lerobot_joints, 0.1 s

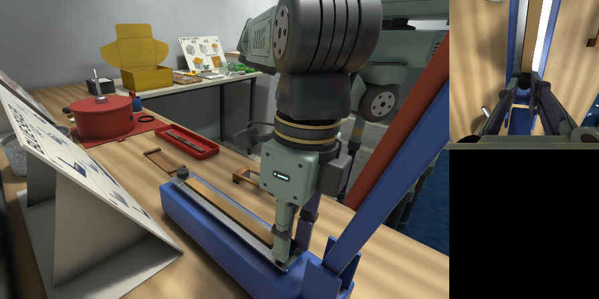R joints 29 112 -88 82 -68 95 135, 766 141 909, 0 0 -100, -99 -17 0, 23. Torso joints 553. Base. Camera 979 268 1161, -57 -69 -46, -77 64 0
{"j1.pos": 29.3, "j2.pos": 112.4, "j3.pos": -87.7, "j4.pos": 82.4, "j5.pos": -67.8, "j6.pos": 94.9, "j7.pos": 134.8, "grip.pos": 19, "t1.pos": 553.4, "forward.pos": 0.0, "left.pos": 0.0, "turn_left.pos": 0.0}

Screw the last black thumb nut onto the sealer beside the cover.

{"j1.pos": 29.2, "j2.pos": 113.9, "j3.pos": -89.4, "j4.pos": 82.6, "j5.pos": -66.6, "j6.pos": 93.7, "j7.pos": 152.4, "grip.pos": 16, "t1.pos": 553.3, "forward.pos": 0.1, "left.pos": -0.1, "turn_left.pos": 0.0}
